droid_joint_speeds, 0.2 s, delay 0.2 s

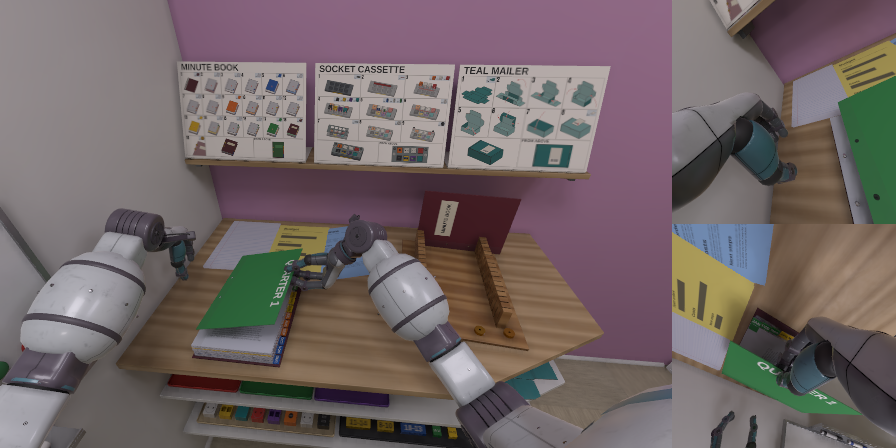R joints 32 23 -5 94 61 -84 136, 749 -203 145, 53 84 -15, -13 -9 -99, 0, tips 21 48 153, 34 65 154, 9 65 154. L joints 60 14 -37 72 25 -69 19, 896 64 157, 6 -2 -100, -98 20 -6, 52, tips 21 -22 153, 30 -94 154, 6 -94 154. Torso joints 555. Base. Head -26 34. Camera 126 -39 734, 75 -36 -56, -44 -90 0

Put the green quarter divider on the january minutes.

[0.01, -0.07, -0.09, -0.08, -0.10, 0.11, -0.09, 1.00, 0.000, 0.000, 0.000, 0.000, 0.000, 0.000, 0.000, 0.000, 0.000, 0.00, 0.00, 0.00, 0.01, 0.00, 0.00, 0.00, 0.56, 0.000, 0.000, 0.000, 0.000, 0.000, 0.000, 0.000, 0.000, 0.000, 0.000, 0.000, 0.000, 0.00, 0.00, 0.00]
